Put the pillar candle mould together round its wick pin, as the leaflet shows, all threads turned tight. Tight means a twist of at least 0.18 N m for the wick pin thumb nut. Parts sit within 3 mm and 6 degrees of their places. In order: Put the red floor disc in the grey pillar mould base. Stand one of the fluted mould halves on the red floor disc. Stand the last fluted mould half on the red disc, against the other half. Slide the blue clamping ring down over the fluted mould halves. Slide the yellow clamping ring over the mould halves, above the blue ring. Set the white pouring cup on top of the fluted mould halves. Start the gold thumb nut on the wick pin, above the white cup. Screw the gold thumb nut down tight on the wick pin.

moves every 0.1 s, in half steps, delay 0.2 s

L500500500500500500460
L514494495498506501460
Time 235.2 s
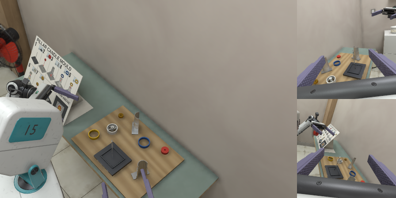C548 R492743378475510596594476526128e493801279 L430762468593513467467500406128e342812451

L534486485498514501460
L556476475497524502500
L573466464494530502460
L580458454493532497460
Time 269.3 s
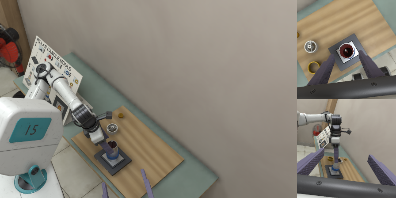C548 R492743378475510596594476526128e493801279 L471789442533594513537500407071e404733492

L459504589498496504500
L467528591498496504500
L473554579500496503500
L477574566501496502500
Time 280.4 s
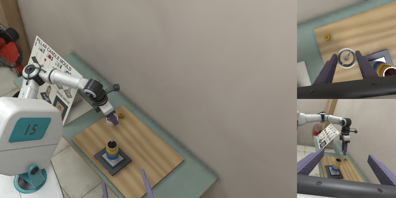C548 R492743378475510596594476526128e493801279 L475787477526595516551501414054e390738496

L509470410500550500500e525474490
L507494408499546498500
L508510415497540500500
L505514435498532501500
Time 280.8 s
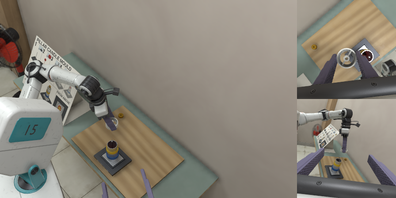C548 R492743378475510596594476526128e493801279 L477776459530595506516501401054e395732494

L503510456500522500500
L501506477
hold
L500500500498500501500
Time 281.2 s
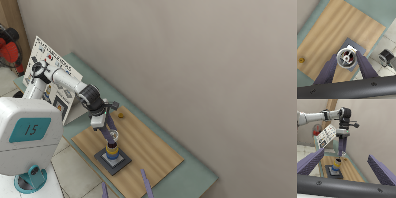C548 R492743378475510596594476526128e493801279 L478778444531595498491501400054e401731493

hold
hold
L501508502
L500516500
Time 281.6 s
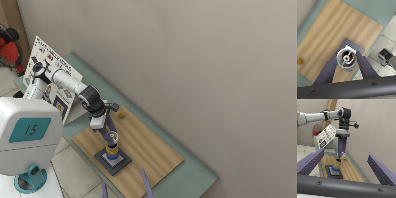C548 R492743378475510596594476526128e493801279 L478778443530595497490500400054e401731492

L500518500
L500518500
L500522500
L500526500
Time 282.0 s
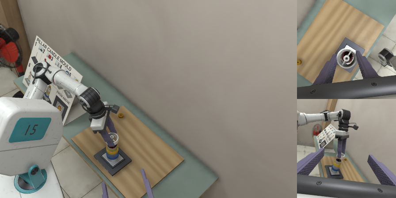C548 R492743378475510596594476526128e493801279 L478781443530595497490500400054e401733493

L500526500
L500524500
L500522500
L500516500
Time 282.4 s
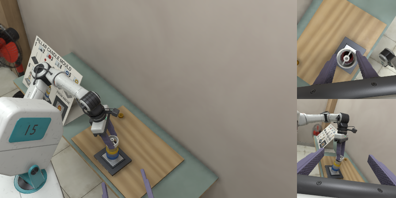C548 R492743378475510596594476526128e493801279 L478785443530595497490500400054e401735494

L500508500
hold
hold
L500500500500502500511
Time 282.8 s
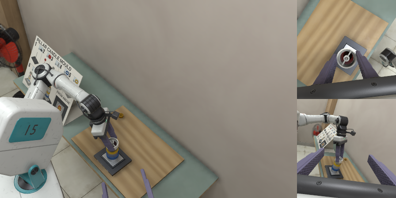C548 R492743378475510596594476526128e493801279 L478790443530595497490500400054e401737494

hold
hold
hold
hold
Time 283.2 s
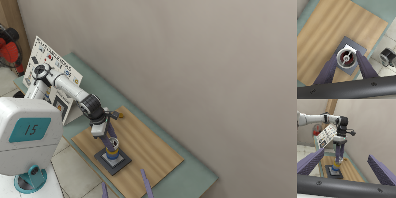C548 R492743378475510596594476526128e493801279 L478790443530595497489500401054e401737494

hold
L500496500
L500478500
L500456503501498502500
L500442520502498506500e501470492
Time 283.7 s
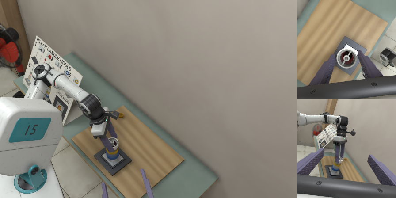C548 R492743378475510596594476526128e493801279 L478789443530595497489500401065e401737494

L502442540500498510500
L505468568501498512500
L508496593501498512500
L508510603500498510500
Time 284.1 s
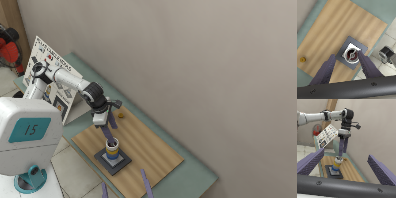C548 R492743378475510596594476526128e493801279 L478777450526597498491500400065e401732493

L508514603501498509500
L507528599503498510500
L507544591503498510500
L505560582503498510500
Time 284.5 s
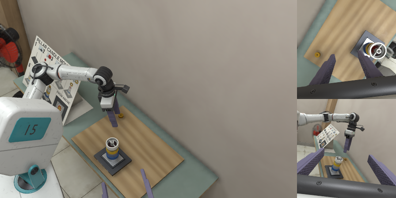C548 R492743378475510596594476526128e493801279 L480779472517598498492499400065e399735494

L505570575503498510500e511518502
L507574574503498510500e514514499
L506572573503498510500e522522499
L506570570503498508500e522524499
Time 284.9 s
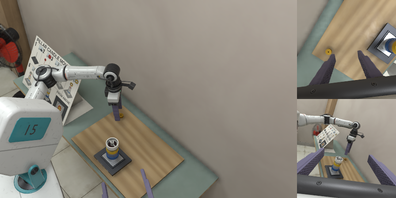C548 R492743378476510596594476526128e493801279 L481793490509600498493499400065e401739495

L504564564503498508500e528522497
L504548549502498506500
L503534535502500503500
L501516519
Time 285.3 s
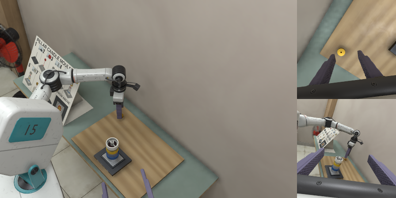C548 R492743378476510596594476526128e493801279 L482808505501600499495499400065e406744494

L501504504
L502500499500498500500
L500500500
hold
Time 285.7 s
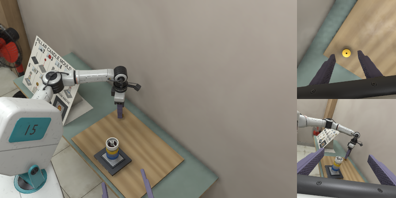C548 R492743378475510596594476526128e493801279 L482811509500600500495500400065e409746494

L500502500500500500477
L500518500
L500534500
L500540500
L500534500
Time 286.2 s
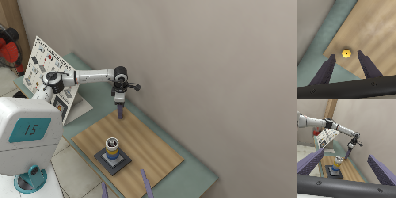C548 R492743378475510596594476526128e493801279 L482813509500600500495500400057e409747494

L500520500
L500506500
hold
hold
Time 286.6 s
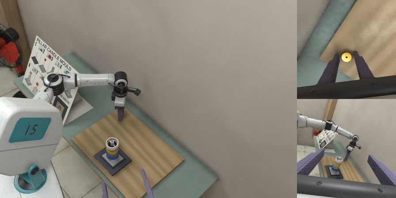C548 R492743378475510596594476526128e493801279 L482820509500600500496500400042e409750494

L500500500500500500478
hold
hold
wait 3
L500490497
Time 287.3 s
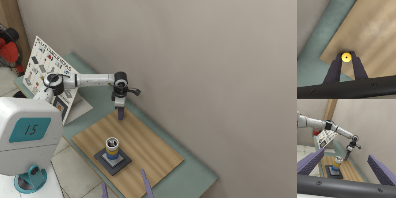C548 R492743378475510596594476526128e493801279 L482820509500600500496500400027e409750494

L499470491500500500493
L497454472500500500504
L496446446
L493446429
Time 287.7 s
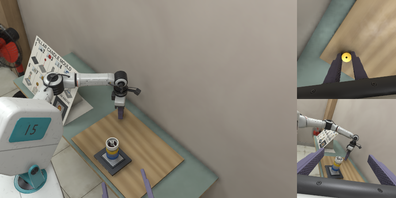C548 R492743378475510596594476526128e493801279 L482817508500600500495500400027e408749494

L492448421
L493448419
L493448419
L493448419e507470493
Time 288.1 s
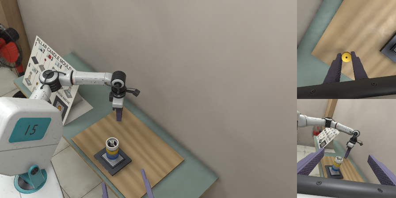C548 R492743378475510596594476526128e493801279 L481806493500600501496501400027e406744494

L495448418e510468490
L493450419
L493450419
L493448419
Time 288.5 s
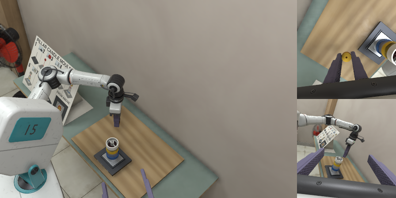C548 R492743378475510596594476526128e493801279 L479794475500600500496500400027e407738493

L493448419
L492452421
L494456423
L495474439
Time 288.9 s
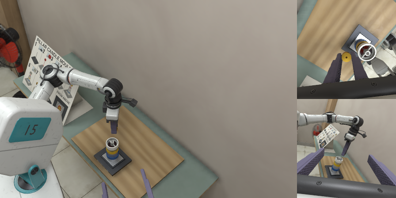C548 R492743378475510596594476526128e493801279 L478782457500600500496500400027e412731489

L497506465
L498520487
hold
hold
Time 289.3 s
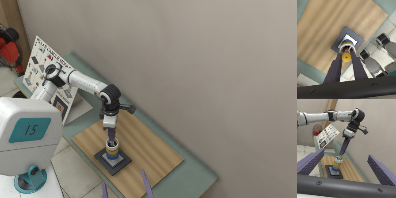C548 R492743378475510596594476526128e493801279 L477777444500600500495500400027e417727486

hold
L501504502
L500510500e497496500
L500512500
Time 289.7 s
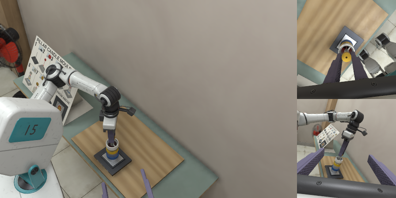C548 R492743378475510596594476526128e493801279 L477779443500600500496500400027e417728486

L500508500
L500508500
L500510500
L500510500
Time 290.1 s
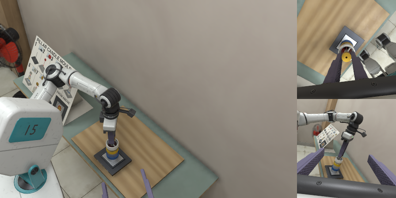C548 R492743378475510596594476526128e493801279 L477781443500600500496500400027e416728486

L500508500
L500506500
hold
hold
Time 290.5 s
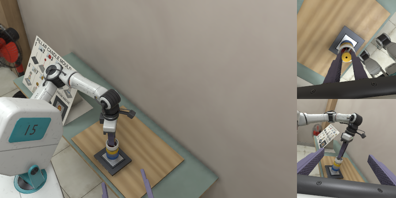C548 R492743378475510596594476526128e493801279 L476783443500600500496500400027e416729486

L500504500500544500500
L500504500500588500500
L501504502500604500500
L501504502500604500500
L501504502500604500500e504512502
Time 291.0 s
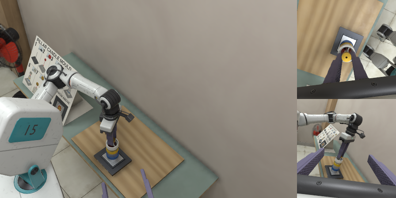C548 R492743378475510596594476526128e493801279 L476783443500600500464500407027e417731487

L501504502500604500500
L501504502500604500500e504512502
L501504502500604500500e497496500
L501504502500604500500
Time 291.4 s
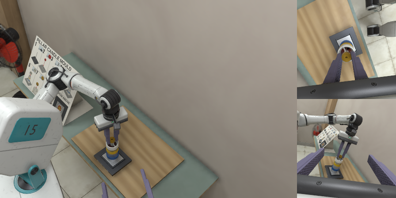C548 R492743378475510596594476526128e493801279 L476783443500600500408500461027e418734487

L501504502500604500500
L503504500500604500500e498500501
L503504500500604500500e494488499
L503504500500604500500
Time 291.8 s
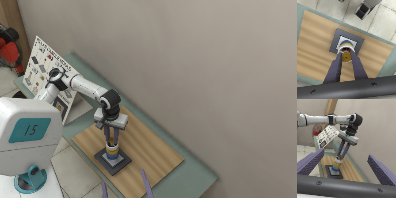C548 R492743378475510596594476526128e493801279 L476783443500600500407500538027e419735487

L503504500500604500500
L503504500499604498500e497500502
L503504500500604500500e496492501
L503504500500604500500
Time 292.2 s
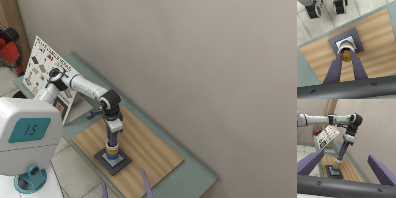C548 R492743378475510596594476526128e494801279 L476783443500600500462500592027e419735487

L503504500500598500500
L502504499500560500500
L502504499500520500500
hold
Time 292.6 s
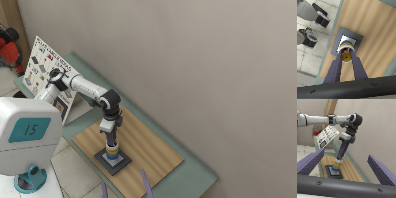C548 R492743378475510596594476526128e493801279 L476783443500600500537500593027e419735487

hold
L500500500
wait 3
L500500500500500500510
L500500500500500500508
hold
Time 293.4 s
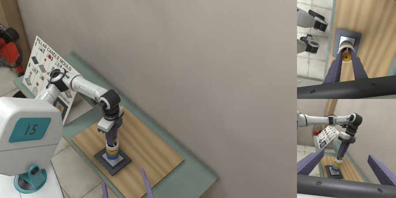C548 R492743378475510596594476526128e493801279 L476783443500600500545500589027e419736487

hold
L500502500500484500500
L502504499500440500500
L503504500500406500500
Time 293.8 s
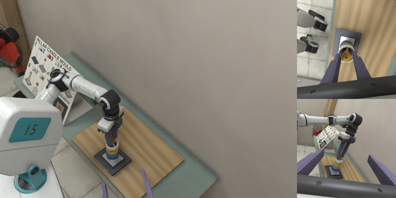C548 R492743378475510596594476526128e493801279 L476783443500600500545500589035e419736487

L501500502500394500500e490482500
L500500500499392498500
L499500498499392498500
L500500500500392500500
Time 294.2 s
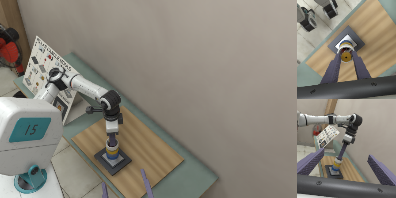C548 R492743378475510596594476526128e493801279 L477784444500600500485500599035e418734487

L500500500500390500500e495482496
L500500500500390500500
L500500500498392501500
L500500500500392500500e492482496
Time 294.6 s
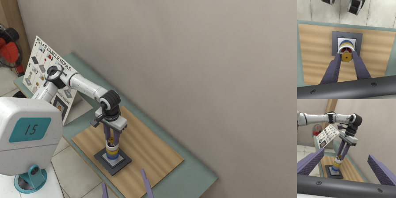C548 R492743378475510596594476526128e493801279 L477784443500600501411500546035e417730487

L500500500500392500500
L500498500499392498500
L500500500500392500500e492480496
L500500500500392500500
